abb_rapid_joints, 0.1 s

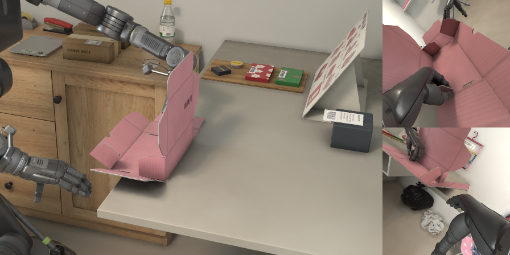R joints 5 67 -47 118 -8 -24 75, 372 -235 836, 27 24 -93, 90 26 33, 96, tips 14 -28 116, 21 106 124, 4 106 125, -12 107 122, -28 103 103. L joints 57 28 -64 64 92 -61 -66, 539 115 857, 8 -1 -100, -8 100 -1, 0, tips 14 -40 125, 21 -52 124, 4 -52 125, -13 -53 121, -28 -52 110. Torso joints 363. Base. Camera 997 -1363 1680, -23 86 -46, 96 28 4
T_ROB_R: MoveAbsJ [4.6,66.7,-47.3,118.4,-8.3,-23.7,75.5], vmax, fine, tool0;
T_ROB_R: g_MoveTo 96.0;
T_ROB_R: Set_thumb [13.5,-28.2,115.7];
T_ROB_R: Set_index [21.3,105.6,123.9];
T_ROB_R: Set_middle [4.1,106.3,125.0];
T_ROB_R: Set_ring [-12.4,106.9,121.9];
T_ROB_R: Set_little [-28.0,103.1,102.9];
T_ROB_L: MoveAbsJ [56.9,28.0,-63.9,63.8,92.0,-61.5,-65.9], vmax, fine, tool0;
T_ROB_L: g_MoveTo 0.0;
T_ROB_L: Set_thumb [13.9,-39.8,124.5];
T_ROB_L: Set_index [21.1,-52.3,124.0];
T_ROB_L: Set_middle [4.3,-52.5,125.4];
T_ROB_L: Set_ring [-12.9,-53.0,121.1];
T_ROB_L: Set_little [-28.0,-52.0,109.9];
Set_torso [362.8];
Set_base [0.0,0.0,0.0];

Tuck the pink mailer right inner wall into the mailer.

T_ROB_R: MoveAbsJ [9.0,64.7,-49.1,114.3,-5.3,-20.0,74.3], vmax, fine, tool0;
T_ROB_R: Set_thumb [13.2,-29.6,114.8];
T_ROB_R: Set_middle [4.0,106.9,125.1];
T_ROB_R: Set_ring [-12.4,106.8,121.9];
T_ROB_R: Set_little [-28.4,104.1,101.8];
T_ROB_L: MoveAbsJ [55.6,27.3,-64.2,61.6,92.2,-61.1,-67.9], vmax, fine, tool0;
T_ROB_L: Set_thumb [17.2,-57.3,118.1];
T_ROB_L: Set_index [19.9,-45.8,122.1];
T_ROB_L: Set_middle [4.8,-46.4,123.0];
T_ROB_L: Set_ring [-12.5,-51.2,120.4];
T_ROB_L: Set_little [-28.0,-50.1,109.2];
Set_base [-0.1,0.0,0.0];
